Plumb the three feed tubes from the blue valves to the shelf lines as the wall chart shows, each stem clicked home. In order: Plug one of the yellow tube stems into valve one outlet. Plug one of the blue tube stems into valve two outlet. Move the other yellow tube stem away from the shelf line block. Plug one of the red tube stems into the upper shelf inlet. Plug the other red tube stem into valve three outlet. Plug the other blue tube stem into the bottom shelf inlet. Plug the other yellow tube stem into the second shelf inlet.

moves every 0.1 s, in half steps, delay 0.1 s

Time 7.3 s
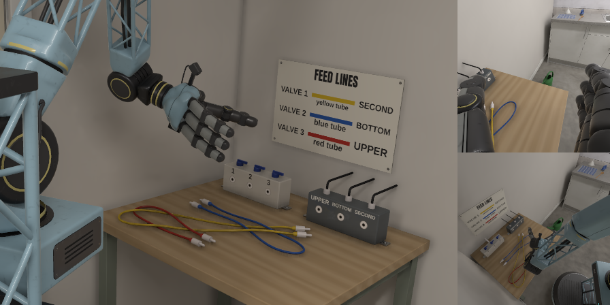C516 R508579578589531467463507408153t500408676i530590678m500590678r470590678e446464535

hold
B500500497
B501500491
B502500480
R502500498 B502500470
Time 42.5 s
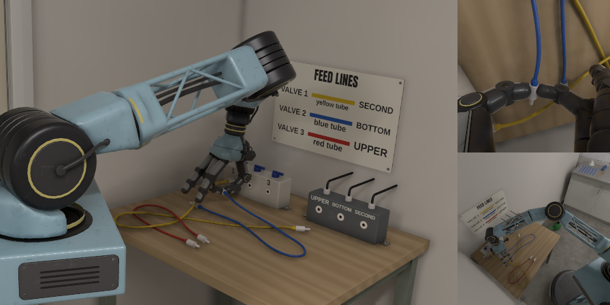C516 R506646664486599493413485453006t500484657i530596676m500513659r470608670e517541558

R515498509493574527500
R515498509497574530500
R513498506502572533500
R517496505506572536500
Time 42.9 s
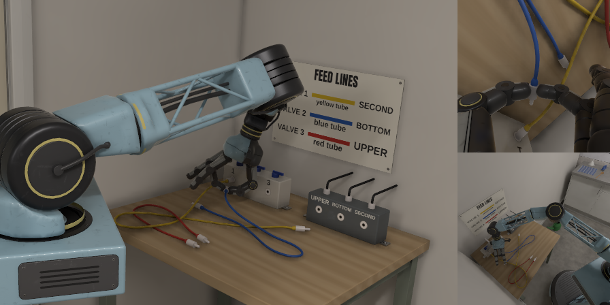C516 R508646666466594502406466502006t500484657i530596676m500513659r470608670e521546555

R517494505511570539500e566526417
R517496507517566538500e570532405
R519500510522558537500e566544406
R520500514522550533500
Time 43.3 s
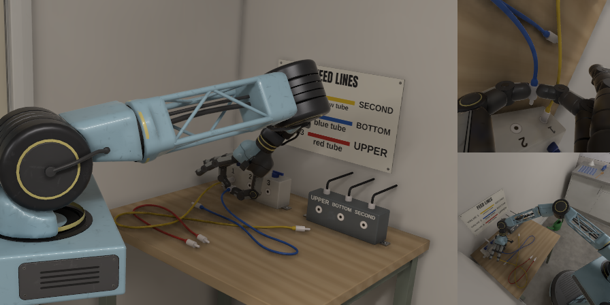C516 R511645668451582529428443539006t500484657i530595676m500513659r470608670e533551541

R521504518518536524500
R521506520514522515500
R515506517509510508500
R514506511
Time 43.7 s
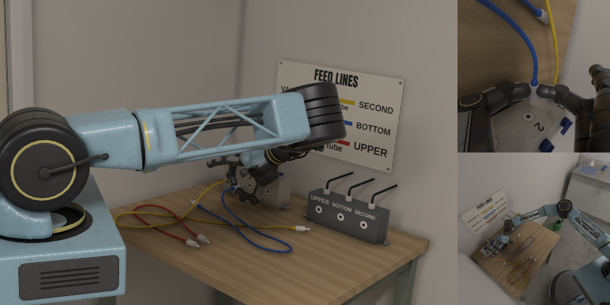C516 R515646672448571549447429546006t500484657i530595676m500513659r470608670e540559530

R509504506
hold
R498500502
hold
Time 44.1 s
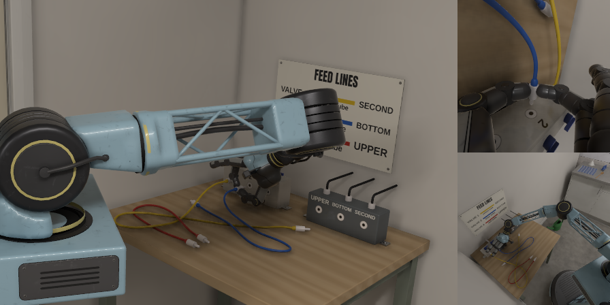C516 R517647673448570550447428546006t500484657i530595676m500513659r470608670e540562530

hold
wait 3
R505498505
R510498510
R516500515500502502500
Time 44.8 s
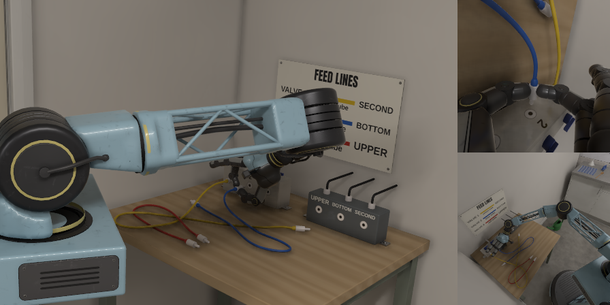C516 R517646673448570550447428546006t500484657i530595676m500513659r470608670e540562530

R516500515498504502500
R517500515
R514498515
R512500512
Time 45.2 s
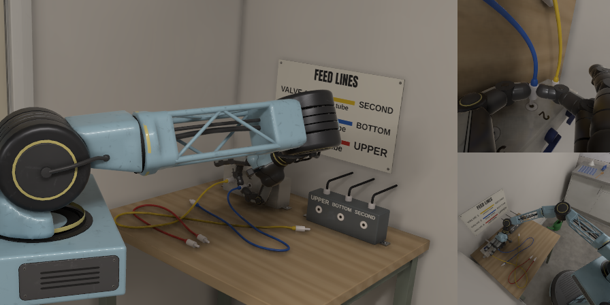C516 R520646677448570550449428547006t500484657i530595676m500513659r470608670e539563533

R508500510
hold
hold
hold
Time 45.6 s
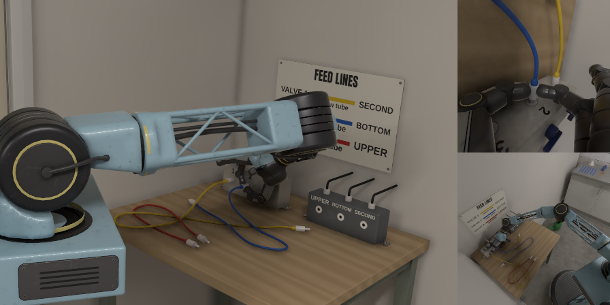C516 R521646678448570550449428547006t500484657i530595676m500513659r470608670e538564535

hold
R507500505
R511500508
R512500512500502500500
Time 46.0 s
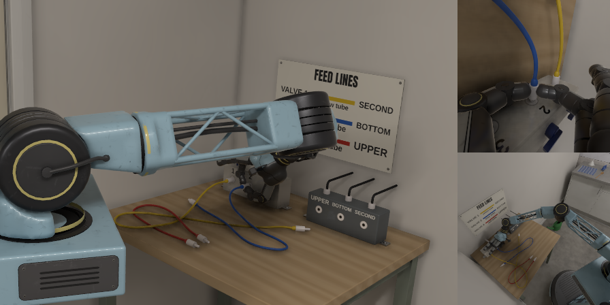C516 R522646679449570550449428547006t500484657i530595676m500513659r470608670e538564535

R516500515
R517500515
R517500517500502500500
R514500513
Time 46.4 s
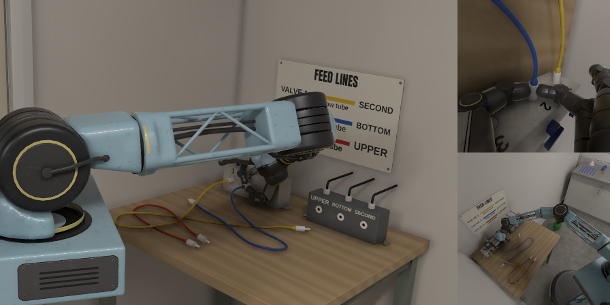C516 R523646680449570550449429548006t500484657i530595676m500513659r470608670e537565537

hold
hold
R507500505
R502500502
R500500500
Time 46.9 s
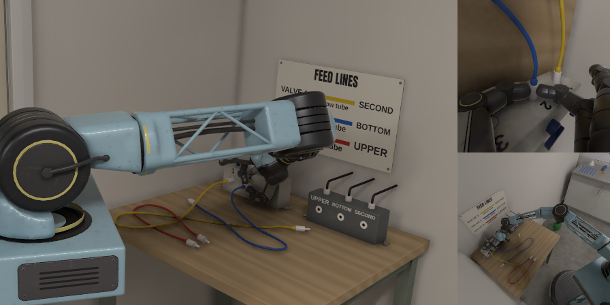C516 R523646680450570550449429548006t500484657i530595676m500513659r470608670e537564537

R498498498
hold
hold
Rt500514492i500499500m500479487
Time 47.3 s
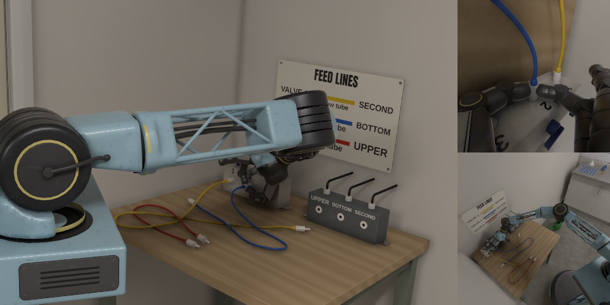C516 R523646680450570550449429548006t500484657i530595676m500513659r470608670e537564537

Rt500505497m500492496
Rt500499500i500501500m500499500
Ri500501500m500500499
Rt500500499m500500499
Rt500500499m500500499
Rt500498500m500502500
Rt500496500m500504500
Rt500496499m500504500
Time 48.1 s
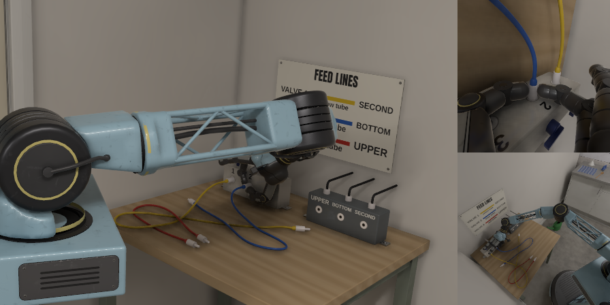C516 R523646680449570550449429548012t500481658i530596676m500515659r470608670e537564536

Rm500502500
Rt500499500i500511494r500506496
R505494495t500501500i500517490r500508494
R510486490t500501501i500520487m500501501r500508494
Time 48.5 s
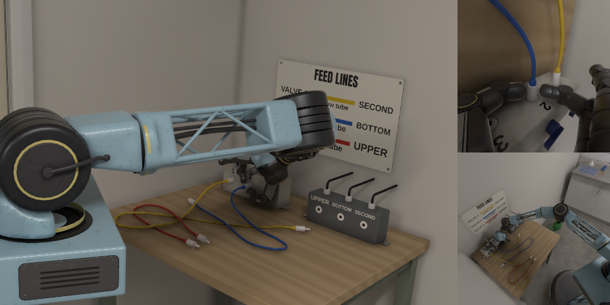C516 R523646680449570550449429548018t500477657i530598675m500519659r470609670e537564536

R518472477i500516489r500508493
R524460468i500512491r500509492
R525460466i500507494r500508493
R519468473i500504496
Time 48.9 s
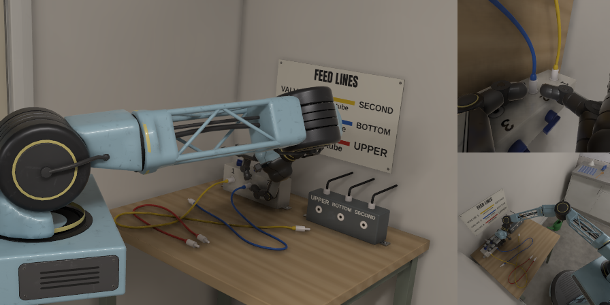C516 R526642676450570551449429548018t500478658i530620661m500519660r470619661e539560532

R509484485
hold
hold
hold
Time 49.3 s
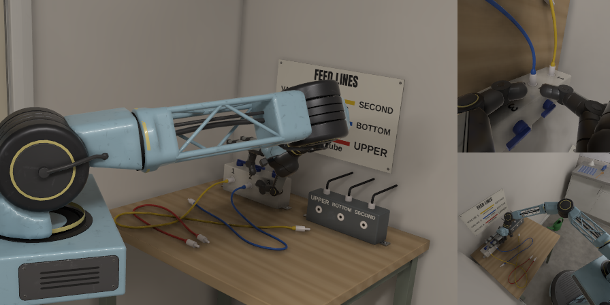C516 R529637672449570551449429548018t500478658i530624657m500519660r470624657e541557528

R510496488495506503500
R522494469489512504500
R541490442481520505500e512454459
R553488420471528503500e511436449
R568482405464534499500e505416448
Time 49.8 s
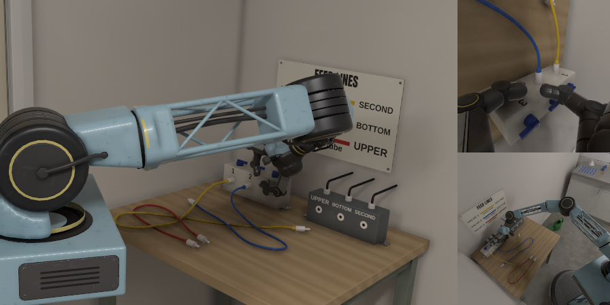C516 R533637667452572550455431557018t500478658i530624657m500519660r470624657e542553525

R569482399459536492500e491396460
R567482402457532482500e480394474
R564484408454530473500e467392494
R559484413454526465500e450386517
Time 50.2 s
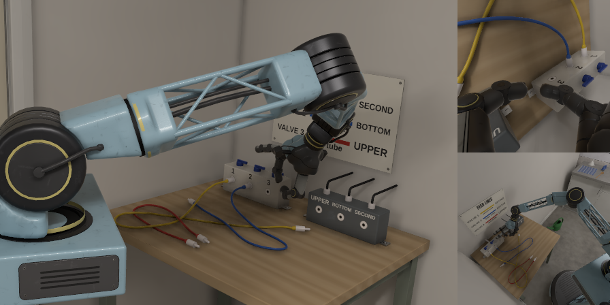C516 R547634647467586539470451582018t500478658i530624657m500519660r470624657e541534515

R556484419455522459500e434384541
R548486429459516460500
R536490448469512468500
R524494470480506478500
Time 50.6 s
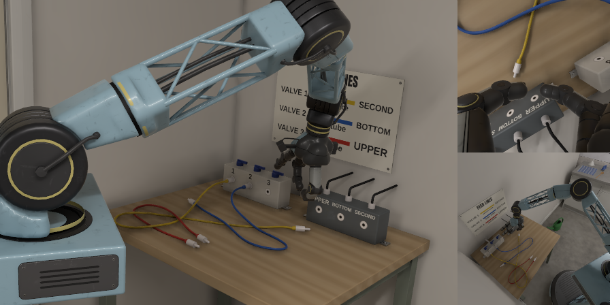C516 R559631629494599516477483596018t500478658i530624657m500519660r470624657e531513520

hold
R500498498
hold
hold
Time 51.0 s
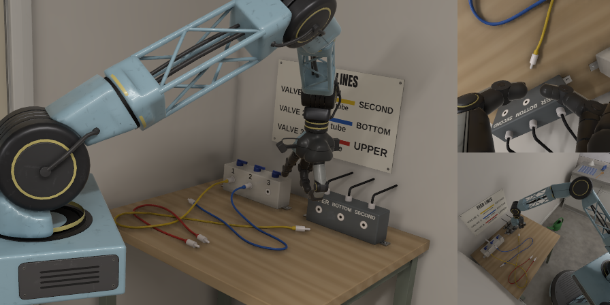C516 R562630625503600507479494598018t500478658i530624657m500519660r470624657e526508523

hold
hold
R498508500
R494520501
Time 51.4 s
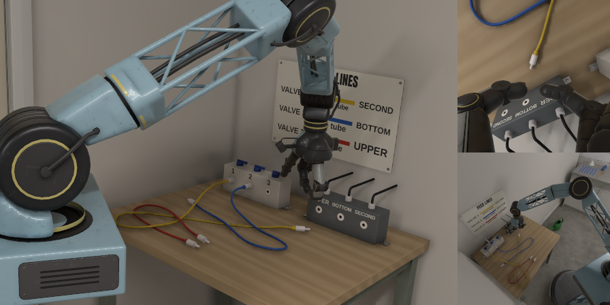C516 R562630625504600507479494598018t500478658i530624657m500519660r470624657e526508524

R492534501
R490542500498500500500
R488546500
R487548502
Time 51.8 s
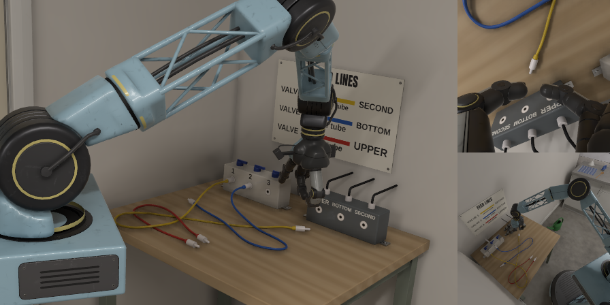C516 R560636625504600506479495598018t500478658i530624657m500519660r470624657e526510526

R487548502
R488548500
R490548500e508526510
R492548499
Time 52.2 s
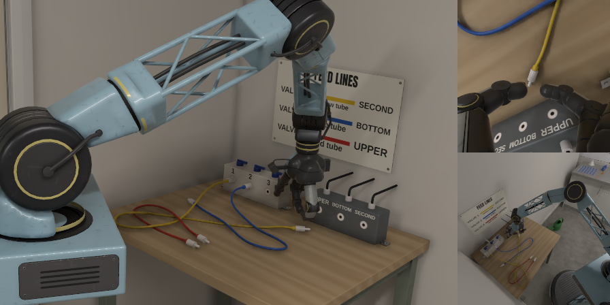C516 R558646626504600506479495598018t500478658i530624657m500519660r470624657e527514529

R496544499
R498536500
R498526500
R500516500
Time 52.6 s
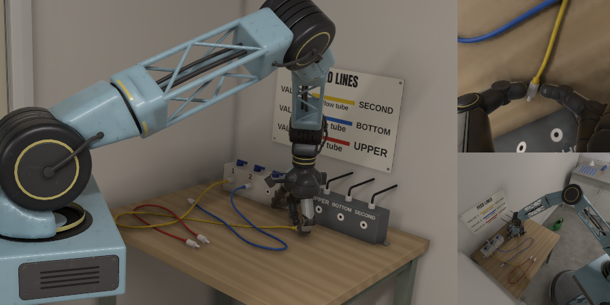C516 R557655626504600506479495598018t500478658i530624657m500519660r470624657e529520531

hold
hold
hold
R500502502t500500501m500498500
Rt500504501m500495500
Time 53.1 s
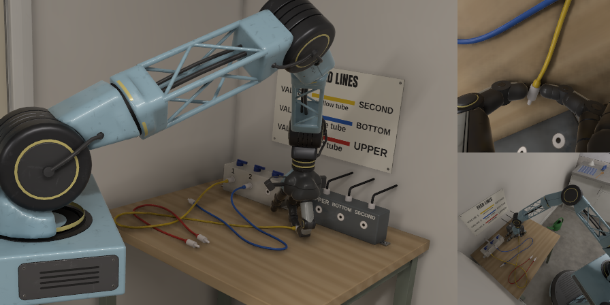C516 R557656625504600506479495598018t500479657i530624657m500519660r470624657e529520531

Rm500495500
Rm500495500
Rt500501499i500499501m500495497r500499501
Rt500508495i500496504m500484490r500494505
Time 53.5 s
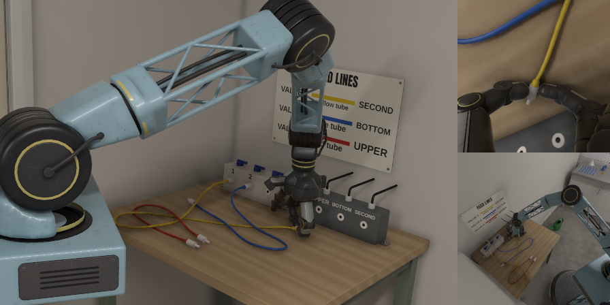C516 R557656626504600506479495598012t500481657i530624657m500516661r470624657e529520531

Rt500514491i500493506m500475483r500493506
Rt500516491i500492506m500474483r500492506
Rt500517491i500492506m500474483r500492506
R500494500i500492506r500492506
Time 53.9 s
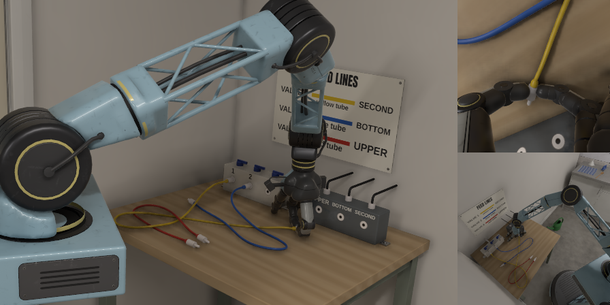C516 R557656626504600506479495598008t500482656i530618662m500513658r470618663e529520531

R500488500i500492505r500492505
R500472498i500492505r500492505
R500460500i500492505r500492505
R500458500i500492505r500492505
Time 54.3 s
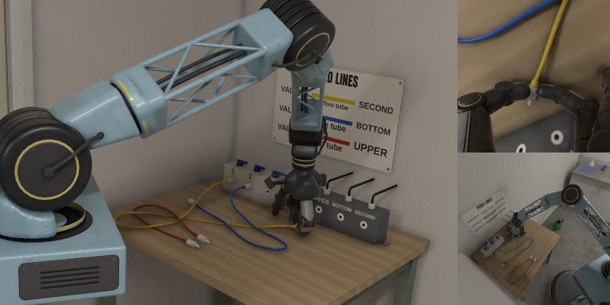C516 R557654626504600506479495598007t500483656i530609669m500513659r470608669e528519531

R498470500i500492505r500492504
R500484498i500492504r500494503
Rr500495502
hold
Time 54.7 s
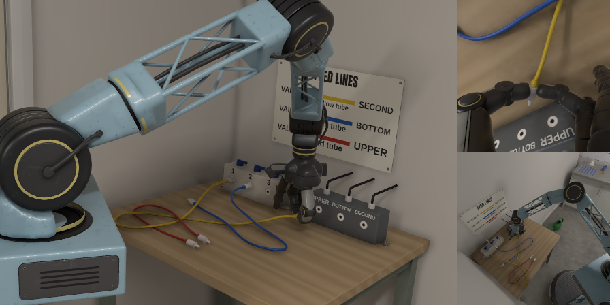C516 R557648626504600506479495598007t500483656i530599674m500513659r470598675e527515529

Ri500497501r500497501
hold
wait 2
R499496482
R501494460500502500500
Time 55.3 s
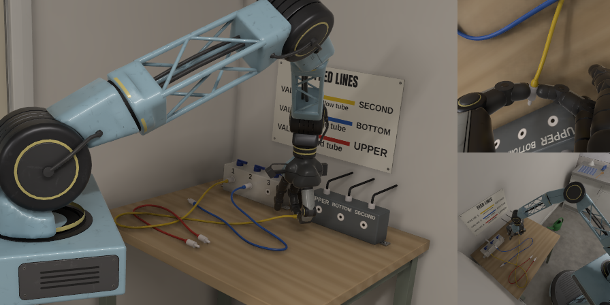C516 R557648626504600506479495598007t500483656i530594676m500513659r470594676e527515529

R506490426500508500500e507464448
R510490404500512502500e508458432
R524496395499518504500e509464428
R541502398499526504500e510474435
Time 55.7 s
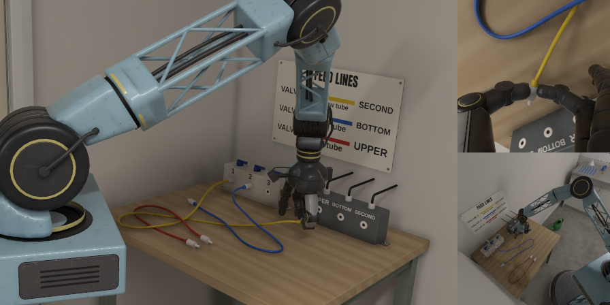C516 R558646610504600506484495599007t500483656i530594676m500513659r470594676e528508520

R555508402499530504500e516486438
R560510407499532504500
R559516413499530506500
R555524425499528506500
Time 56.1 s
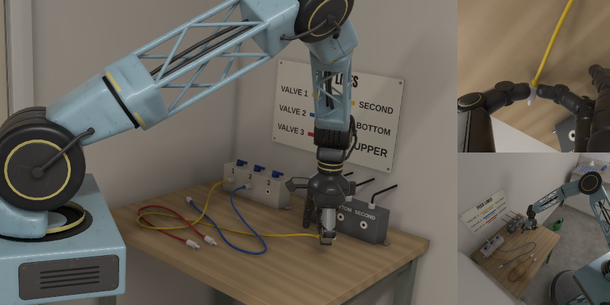C516 R568648590503600505506495600007t500483656i530594676m500513659r470594676e530504508

R545530443499522504500
R532532461500516502500
R516526481500508500500
R505520493
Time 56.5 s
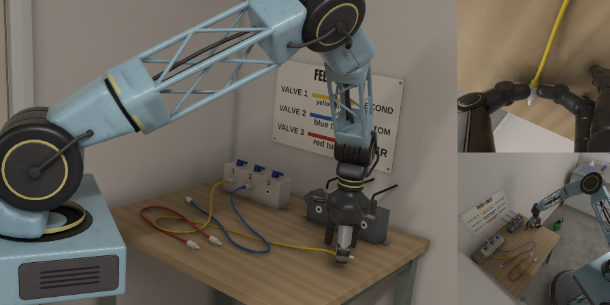C516 R577654580501600505520495598007t500483656i530594676m500513659r470595676e534507502

hold
R502510498
hold
hold
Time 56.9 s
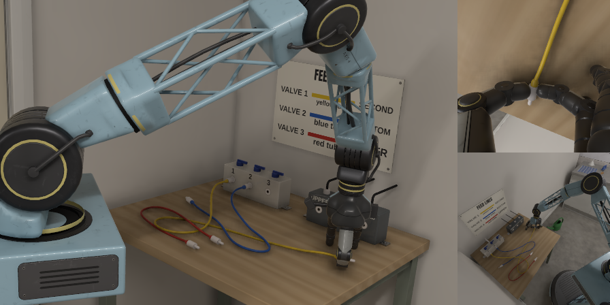C516 R577655580502600507520493598007t500483656i530596675m500513659r470596675e534508501

hold
R500506500
Rt500508496i500499501m500486493r500499501
Rt500501500i500500501m500499500r500500501
Rt500499500i500499500m500499500r500499500
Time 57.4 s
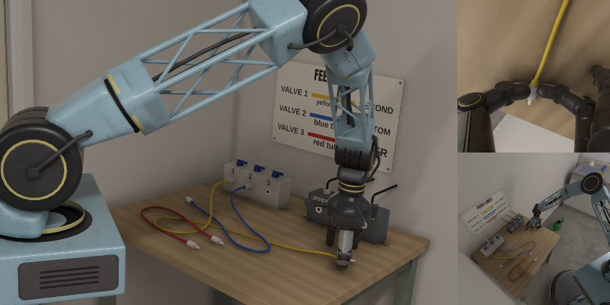C516 R577655579502600507520493598008t500483657i530596675m500514660r470597675e534508501

Ri500500499m500500499r500499500
Rt500499499r500499500
R500506500496502501500t500499499i500499500m500500498
Rt500497499i500499501m500502499
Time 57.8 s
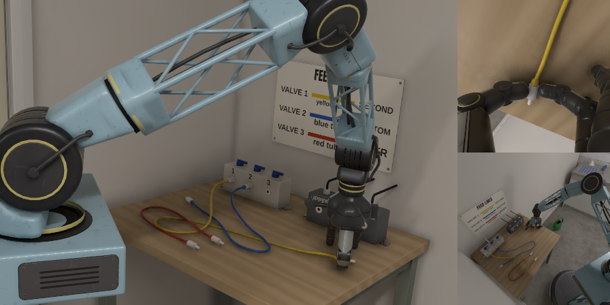C516 R577655579502600507520493598012t500481657i530597674m500516660r470597675e534508501

Rt500497499m500502499
Rt500498500r500498501
Rt500500501i500498501
R502500500t500501500
R502490500t500501500i500498501
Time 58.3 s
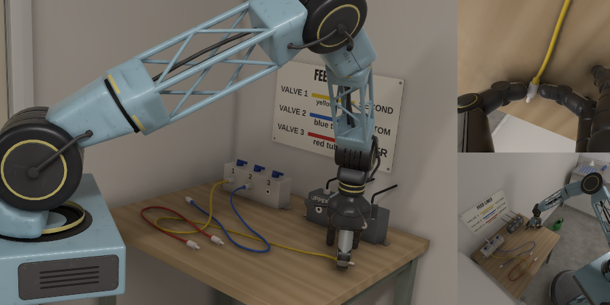C516 R577655579502600507520493598016t500478656i530597675m500518659r470597675e534508501

R504472501r500497501
R508452499r500498501e492482490
R514444499t500500501i500513493m500501501r500513494e491480484
R517454495t500499501i500517491r500517491e495484485
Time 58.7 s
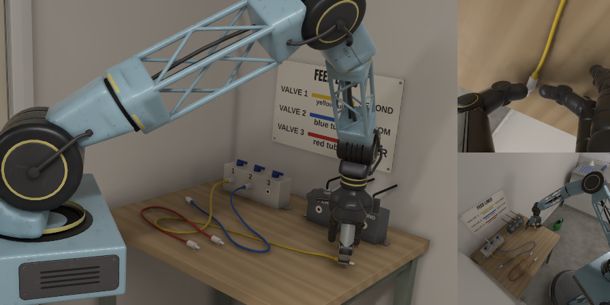C516 R578650579501600506521494598015t500479656i530595676m500518659r470595676e533505500

R513472498t500499501i500521487r500519488e498492491
R506486499i500517488m500501500r500516489
Rm500501500r500512491
Rt500500501i500506495r500507494
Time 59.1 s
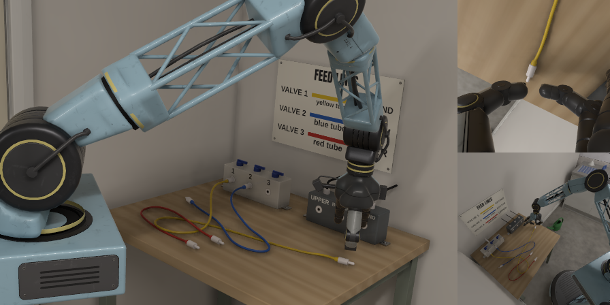C516 R580643579501600505521495598017t500479657i530618663m500519660r470617663e532503497

Ri500503497
R498500500i500502498
R487494504500504500500r500503497
R470486507500508500500r500503497
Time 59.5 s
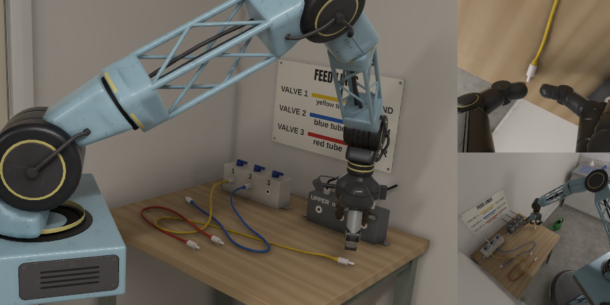C516 R580643579501600505521495598018t500478658i530624657m500519660r470619662e532503497

R445476514500514500500r500503497
R419472518500518500500r500506494
R396472526500522500500
R383476527498526502500
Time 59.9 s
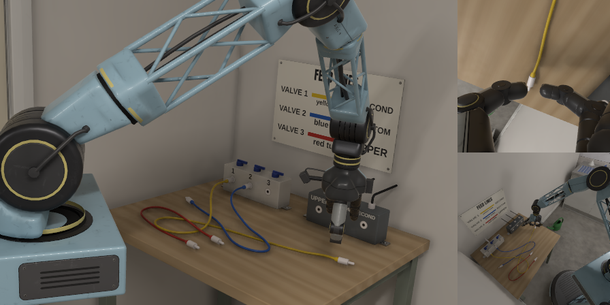C516 R570639581502600505529494595018t500479658i530624657m500519660r470618663e527496500

R375482530498530502500e439448542
R375490530500530502500e439454544
R373500527500528502500e438460552
R375508528500528502500e438466560
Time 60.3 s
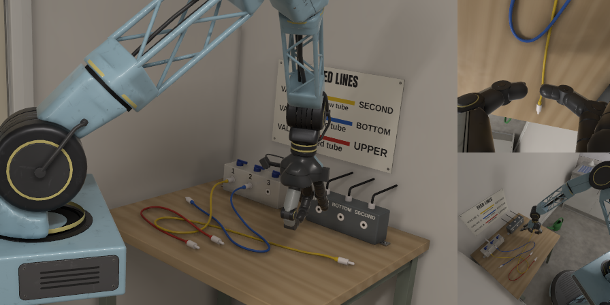C516 R546635587503600505548495588018t500479658i530624657m500519660r470619662e514484509

R375516530498530500500e439474566
R381524529498528500500e439482568
R390530524500526500500
R404532523500522500500
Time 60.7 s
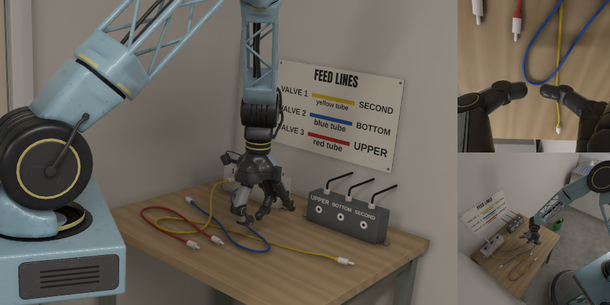C516 R521638593504600504565495576018t500479658i530624657m500519660r470619662e501479522

R430526516500516500500
R455520510500510500500
R481510505
hold
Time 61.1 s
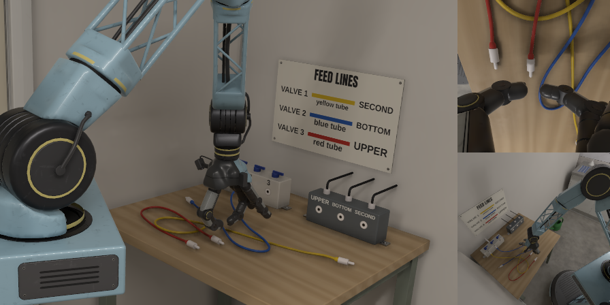C516 R506644597504600504574494567018t500479658i530624657m500519660r470619662e492478533

hold
hold
R493510507500498500500
R485520516500494500500
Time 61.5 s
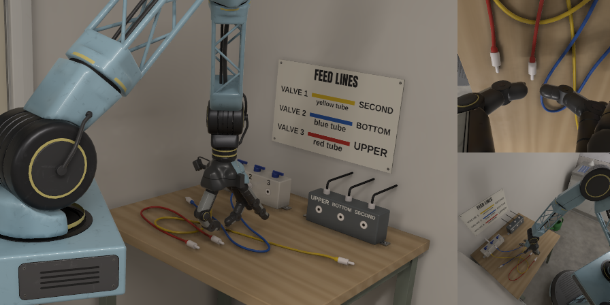C516 R505644597504600504574494567018t500479658i530624657m500519660r470619662e491478533

R480536521498492500500
R482544519500494500500
R488546510
R498536502500498500500
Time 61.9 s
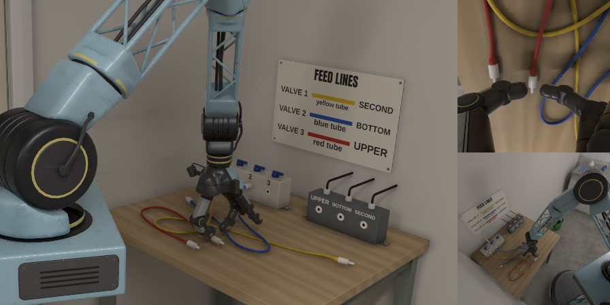C516 R502651601504600503571495570018t500479658i530624657m500519660r470619662e492483540

R500524500
R500512498
R500506498
Rr500507494
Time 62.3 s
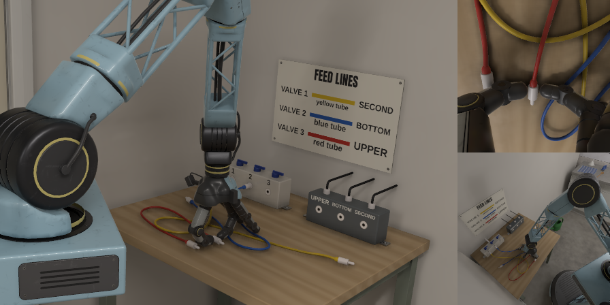C516 R501656601504600503571495571017t500479657i530624657m500519660r470619662e492486543

Rt500499501r500505496
Rr500506494
Rt500498501r500502498
Rt500502501m500497500
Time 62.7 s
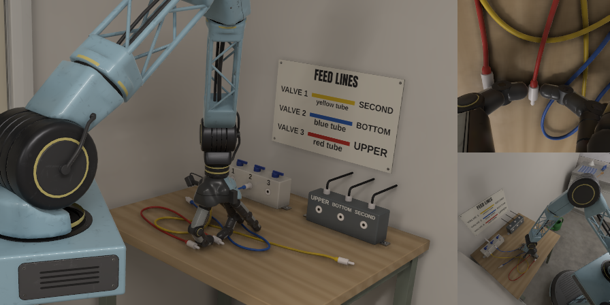C516 R501656601504600503571495571017t500479657i530624657m500519660r470624658e492486543

Rt500504501m500495500
hold
Rt500503501m500495500
Rt500505498i500497503m500490495r500497503
